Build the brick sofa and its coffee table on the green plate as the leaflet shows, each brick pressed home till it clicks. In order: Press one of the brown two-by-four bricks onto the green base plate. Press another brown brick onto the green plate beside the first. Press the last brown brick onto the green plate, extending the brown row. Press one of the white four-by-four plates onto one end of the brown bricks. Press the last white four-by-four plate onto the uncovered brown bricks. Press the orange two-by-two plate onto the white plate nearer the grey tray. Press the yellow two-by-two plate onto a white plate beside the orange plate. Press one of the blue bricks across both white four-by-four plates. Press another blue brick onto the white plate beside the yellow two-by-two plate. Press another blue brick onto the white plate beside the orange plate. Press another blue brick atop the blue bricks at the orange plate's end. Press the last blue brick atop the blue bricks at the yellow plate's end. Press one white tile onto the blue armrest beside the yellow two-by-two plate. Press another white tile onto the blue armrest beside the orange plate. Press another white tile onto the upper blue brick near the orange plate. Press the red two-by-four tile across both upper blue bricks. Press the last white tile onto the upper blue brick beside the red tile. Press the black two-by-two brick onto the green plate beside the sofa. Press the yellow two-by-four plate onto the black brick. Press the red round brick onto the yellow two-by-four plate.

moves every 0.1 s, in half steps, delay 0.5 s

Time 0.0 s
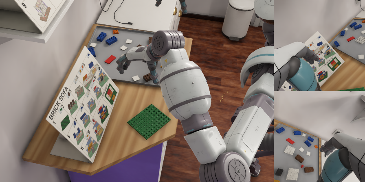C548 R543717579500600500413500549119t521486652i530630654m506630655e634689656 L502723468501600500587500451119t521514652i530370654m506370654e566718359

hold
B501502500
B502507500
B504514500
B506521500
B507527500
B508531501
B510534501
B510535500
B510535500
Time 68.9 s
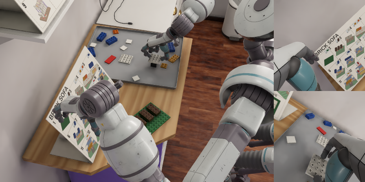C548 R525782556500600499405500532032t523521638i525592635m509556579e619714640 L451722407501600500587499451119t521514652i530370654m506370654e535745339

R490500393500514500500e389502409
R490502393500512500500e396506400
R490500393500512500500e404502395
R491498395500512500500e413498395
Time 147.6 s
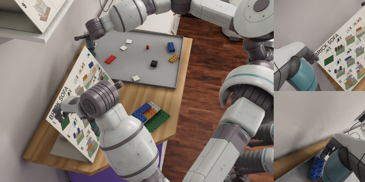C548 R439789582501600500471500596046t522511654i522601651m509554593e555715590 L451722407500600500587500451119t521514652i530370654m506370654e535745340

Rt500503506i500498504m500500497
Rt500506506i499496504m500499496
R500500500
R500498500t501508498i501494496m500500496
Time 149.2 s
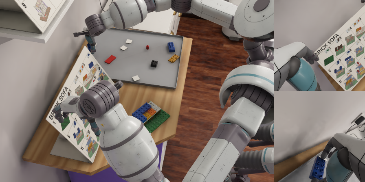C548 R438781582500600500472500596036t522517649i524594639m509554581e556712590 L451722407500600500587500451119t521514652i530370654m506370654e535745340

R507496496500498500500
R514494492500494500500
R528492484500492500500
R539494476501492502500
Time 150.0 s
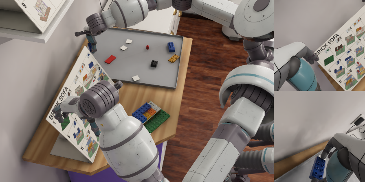C548 R440780580500600500469500595038t522517649i524594639m509556578e557710591 L451723407501600500587500451119t521514652i530370654m506370654e535745340

R590492436499490498500e532478532
R590490431499492498500e524480523
R587490426499492498500e515482514
R585490422501492497500e511484508
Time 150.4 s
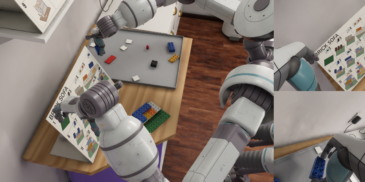C548 R452779573498600501463498593038t522517649i524594639m509556578e563706599 L451723407500600500587500451119t521514652i530370654m506370654e535746340

R583488419501492497500e504482500
R579490416501492497500e498482492
R576492411499490498500e488486484
R573494409501490497500e483488478
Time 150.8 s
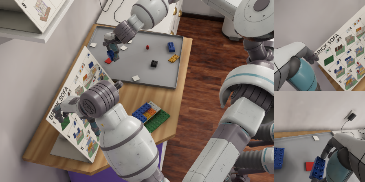C548 R471777559496600502457497590038t522517649i524594639m509556578e570701606 L451722407500600500587500451119t521514652i530370654m506370654e535745340

R567490407500492500500e475490468
R567500403501492497500e467500461
R559496400499492498500e463492450 Le503494496
R558500399501490497500e459494443
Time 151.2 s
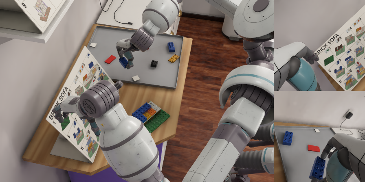C548 R487775542496600502452496587038t522517649i524594639m509556578e571697606 L452723407501600500587499451119t521514652i530370654m506370654e535745340

R555500398502490499500e459474431
R549496399500492500500e462450416
R545500404500492500500e463466418
R541502410500490500500e465490430
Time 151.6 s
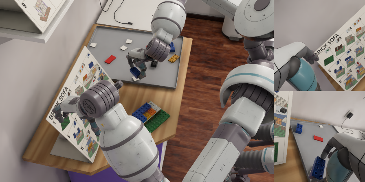C548 R501774523495600503446495584037t522517649i524594639m509556578e567696601 L451722407500600500587500451119t521514652i530370654m506370654e535745340

R535506423500490500500e469500437
R528510436500492500500e469528449
R523518448500492500500e470558471
R517524461500490500500e473574485
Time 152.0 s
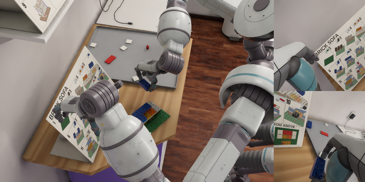C548 R512774502494600503441494580037t522517649i524594639m509556578e558690586 L451722407501600500587499451119t521514652i530370654m506370654e535745339

R511524478500490500500e484564495 Le502502499
R506522490498492501500e492550502
R503516496499494503500e497524504
R502514499e498512501
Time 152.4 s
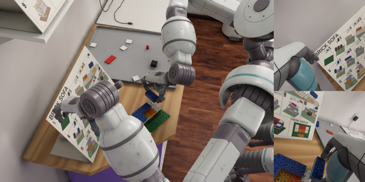C548 R519775486494600503436493576038t522517649i524594639m509556578e551690573 L451722407500600500587500451119t521514652i530370654m506370654e535745339

hold
R500506500
hold
hold
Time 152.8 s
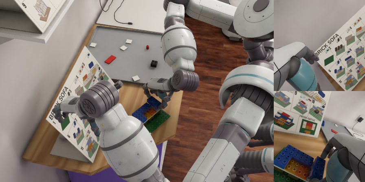C548 R521780482493600503431493572038t522517649i524594639m509556578e547703571 L451723407500600500587500451119t521514652i530370654m506370654e535745339

hold
hold
R498504497
R497506495
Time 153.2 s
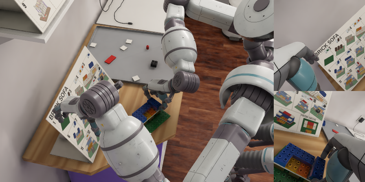C548 R521781482492600503430493571038t522517649i524594639m509556578e547705571 L451723407500600500587500451119t521514652i530370654m506370654e535745339

R498506497
R499504498
R500504500e498516501
R499504498e497526504
Re497534504
R499504498e498528505
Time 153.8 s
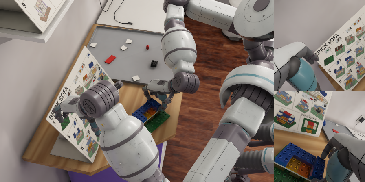C548 R521782482492600503430493571038t522517649i524594639m509556578e547705571 L451722407500600500587500451119t521514652i530370654m506370654e535745339

R500504500e499520503
hold
hold
hold
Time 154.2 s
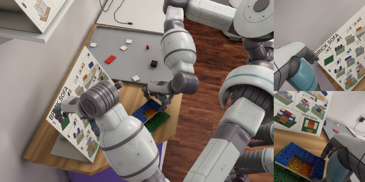C548 R520783481492600503430493571037t522517649i524594639m509556578e546708571 L451723407500600500587500451119t521514652i530370654m506370654e535745339

R500510500t501509499i501493499m500499501
R500518500t502518497i502486497m500499502
R500526500t503526495i503481495
R500534500501500502500
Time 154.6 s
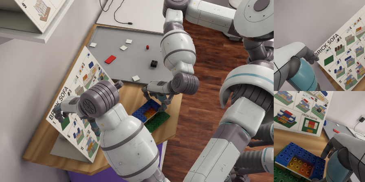C548 R520783481492600503430493571037t522517649i524594639m509556578e546712572 L452723407500600500587500451119t521514652i530370654m506370654e535745339

R500534500503500501500t502525496i503480494m500500499e495526491
R500536500503500501500e495536496
Re497534499
hold
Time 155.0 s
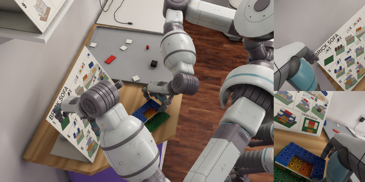C548 R520784481492600503430492571036t522518648i524594639m509555579e546713572 L452722407500600500587500451119t521514652i530370654m506370654e535745339

hold
hold
R500516500t500510501i501489499
R500502500t500499500i500499500
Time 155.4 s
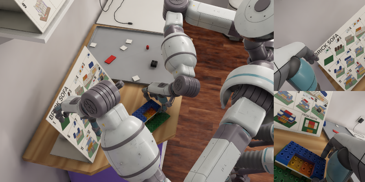C548 R520785481489599505431489571036t522518648i524595637m509555579e546715571 L452722407500600500587500451119t521514652i530370654m506370654e535745339

R498496501t500499501i500500501
R498494501i500501502
R500484500t499500502i499502503
R501474502500498500500t499499503i499502503e504476503
R503466514500494500500t498498505i498505508m500500501e513446518
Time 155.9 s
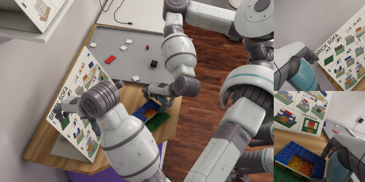C548 R520785481489599505431489571036t522518648i524595637m509555579e546716571 L452722407500600500587500451119t521514652i530370654m506370654e535745339

R508462530499490498500t498497504i498506512m500499506e525420536
R514466554499486498500t500499502i499505510m500500507e543400556 Le500500500
R518476573499482498500t502499499m500500507e558412578
R522488588501478497500m500500507e569450601
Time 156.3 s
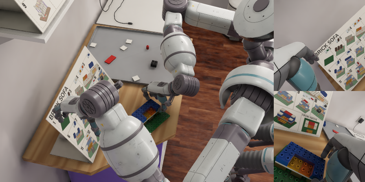C548 R520783481490599504431490571039t522516649i524596639m509555579e546716571 L451722407500600500587500451119t521514652i530370654m506370654e535745339

R525496598500478496500m500500506e579482616
R524498604499480498500t500499499m499500505e591494625
R525498605499480498500e604504627
R527502604499480498500e614526624
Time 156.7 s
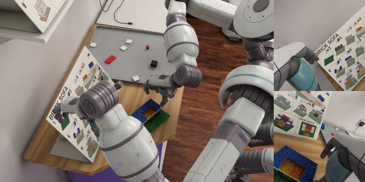C548 R522776487490599504426490566045t520513654i521603651m509554584e551701578 L451723407501600500587500451119t521514652i530370654m506370654e535745339

R527502604499480498500e626524617
R528502606500480496500e638522611
R526500607501478497500e649514597
R528506606499478498500e658518585
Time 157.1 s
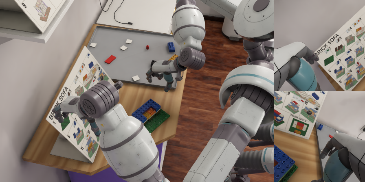C548 R527774507491600502416491554045t522513652i522603653m509555591e567694600 L451722407500600500587500451119t521514652i530370654m506370654e535745339

R527504604499480498500e664518575
R525506605498480497500e664526559
R525504605499480498500e667526548
R525502605499480498500e661524533
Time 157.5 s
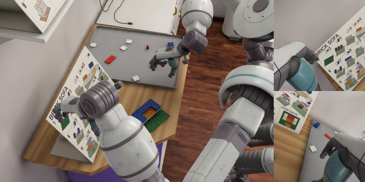C548 R532774528493600501409493541046t522513652i522603653m508555593e593698625 L451722407500600500587500451119t521514652i530370654m506370654e535745339

R527504604501480497500e650526521
R524504604501480497500e637530510
R524504599501480497500e623526502
R521508591500480496500e602524498
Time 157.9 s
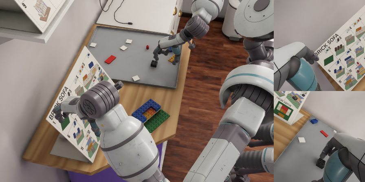C548 R538776550495600500404495526046t522513652i522603653m508555593e626702641 L451723407500600500587500451119t521514652i530370654m506370654e535745339

R520510581501480497500e584520494
R514514566499480498500
R511518551501482497500
R507524533501486497500
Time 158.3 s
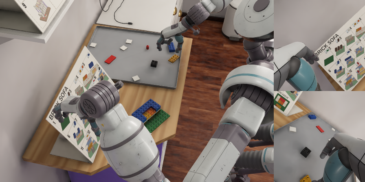C548 R544776572496600500401496512046t522513652i522603653m508555593e658707645 L452722407500600500587500451119t521514652i530370654m506370654e535745339

R503524517501492497500
R503518505499496498500
R501510502500498500500
hold
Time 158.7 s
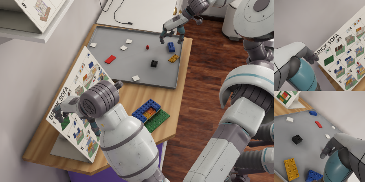C548 R548778589498600500400498497046t522513652i522603653m508555593e676712644 L451722407500600500587500451119t521514652i530370654m506370654e535745339

hold
hold
R499504498t500502497i500496494
R499510498t501505493i501495492
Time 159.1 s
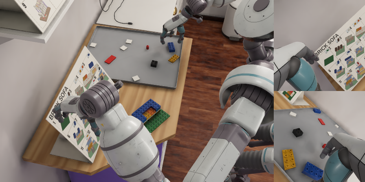C548 R549783593500600499401500490046t522513652i522603653m508555593e679714644 L451723407500600500587500451119t521514652i530370654m506370654e535745339

R500514500t500504493i501496492
R501514502t500502494i501496492
R500514500t501504492i501496492
R500514500t502505490i502496492
R500512500t501505491i501496495
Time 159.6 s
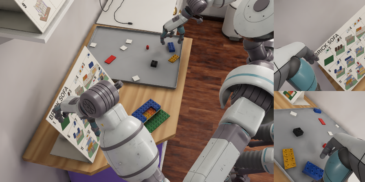C548 R549784593500600500401500489044t522513652i522602652m508555593e679714644 L451722407500600500587500451119t521514652i530370654m506370654e535745339

R500512500t501504494i501495498
R500518500t501504497
R502524499i501495500
R502522499t500502500i501495500
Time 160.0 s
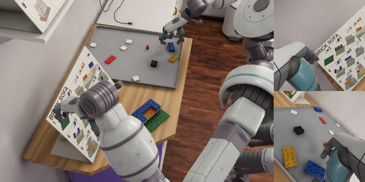C548 R549786593500600500401500489036t522518643i523595640m508555593e678715644 L451722407500600500587500451119t521514652i530370654m506370654e535745339

R500514500t500502500i501495500
Rt500505500i501495500
R500502500i500495500
Rt500504500i500495500
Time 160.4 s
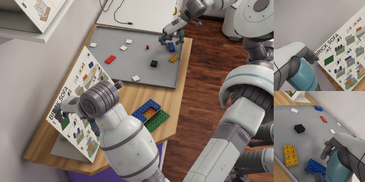C548 R549789593500600500401500489027t524525633i525589635m508555593e678716644 L451722407500600500587500451119t521514652i530370654m506370654e535745339

Rt500503500i500495500
Ri500499500
Rt500502499i501497498m500500499
Rt500506498i501493497m501500496
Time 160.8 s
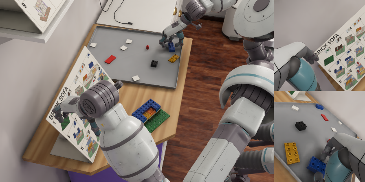C548 R549793593500600500401500489021t524528633i526583635m508555593e677717645 L451723407500600500587500451119t521514652i530370654m506370654e535745339

Rt501508497i502490496
Rm500500496
Rt501510497i502488496m500500496
R500496500m500500496
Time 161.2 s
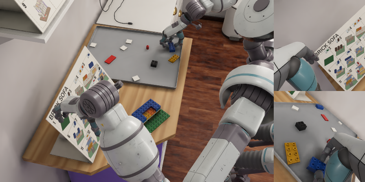C548 R549793593500600500401500489015t524532633i526580636m508555592e677717645 L451722407500600500587500451119t521514652i530370654m506370654e535745339

R500490500m500500496
R500480500t500510496i502488495m500500496e500488500
R500472500
R500468500m500500496
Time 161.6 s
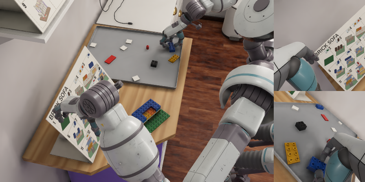C548 R549793593500600500401500489013t525533633i526579635m509555588e677717645 L451722407500600500587500451119t521514652i530370654m506370654e535745339

R500468500
R498474501
R498484501m500501498
R500492500
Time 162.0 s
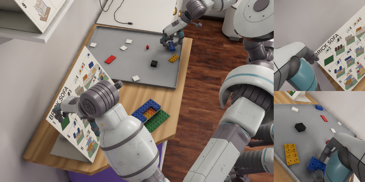C548 R549790593500600500401500489013t525533634i526579636m509555583e678716644 L451722407500600500587500451119t521514652i530370654m506370654e535745339

R500496500
hold
hold
R497496495500504500500
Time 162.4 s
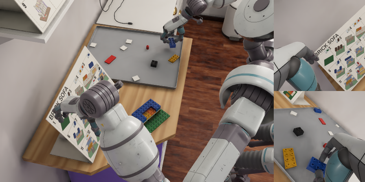C548 R549784593500600500401500489013t525533634i526579636m509555580e679714644 L451722407500600500587500451119t521514652i530370654m506370654e535745339

R494494485500510500500
R491492471500514500500
R487494457500516500500
R482494439500516500500e439478507
R479492427500518500500e420470504
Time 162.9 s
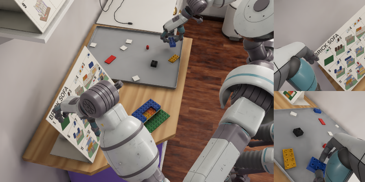C548 R549783593500600500401500490014t525533634i526579636m509556578e679714644 L451723407500600500587500451119t521514652i530370654m506370654e535745339

R474488414502518499500
R472488406501518497500
R469484400499518498500
R469482396500518500500e361468482
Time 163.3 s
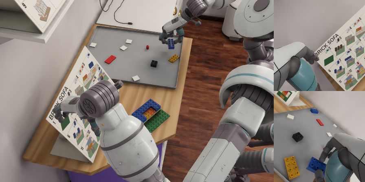C548 R547782587500600499400500500013t524533634i526579636m509556578e674713645 L452722407500600500587500451119t521514652i530370654m506370654e535745339

R468482394500518500500e351460467
R468482394500516500500e351460455
R468482394500516500500e352468445
R468484394500518500500e353468434
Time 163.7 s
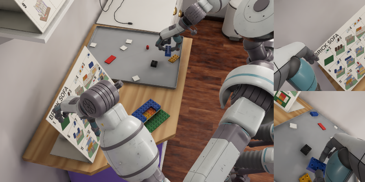C548 R541779568501600499401501513013t524533634i526579636m509556578e653707645 L451722407500600500587499451119t521514652i530370654m506370654e535745339

R468488394500518500500e357472425
R468492394500518500500e362476415
R470496393500518500500e368482404
R468498394500518500500e378488401
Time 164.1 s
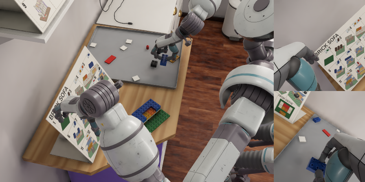C548 R535775547500600499403501526013t524533634i526579636m509556578e623700639 L451723407501600500587499451119t521514652i530370654m506370654e535744339

R468500394500516500500e387494394
R469500396500516500500e399496394
R473500403500518500500e413496398
R475500411498518501500e426502402
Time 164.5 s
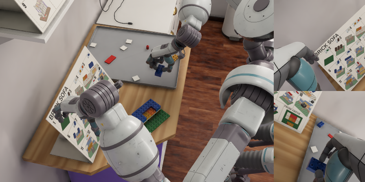C548 R528773525500600498408501538013t524533634i526579636m509556578e593694624 L451722407501600500587499451119t521514652i530370654m506370654e535744339

R476504421499518503500e438504411
R480508431501516502500e448508419
R483510445500516500500e460508433
R488512458498518501500
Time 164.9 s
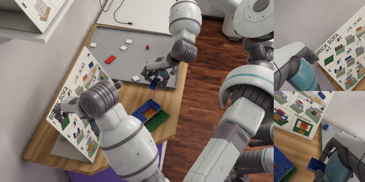C548 R521773503500600498413501550013t524533634i526579636m509556578e569692603 L451723407501600500587499451119t521514652i530370654m506370654e535744339

R491516473498518501500
R496516484500516500500
R498514492500512500500
R499510498500508500500
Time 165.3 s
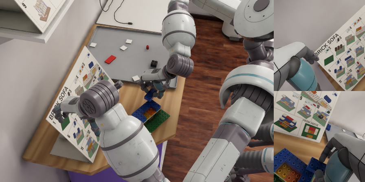C548 R516774487500600498420501561013t524533634i526579636m509556578e556693583 L451723407501600500587499451119t521514652i530370654m506370654e535745339

R500508500
hold
Rt502510495i502489495
hold
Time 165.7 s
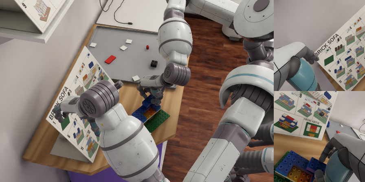C548 R515777482499600498428501570013t524533634i526579636m509556578e550696574 L451722407500600500587500451119t521514652i530370654m506370654e535745339

hold
R498502501493500499500
R497502504486502499500
R498504505
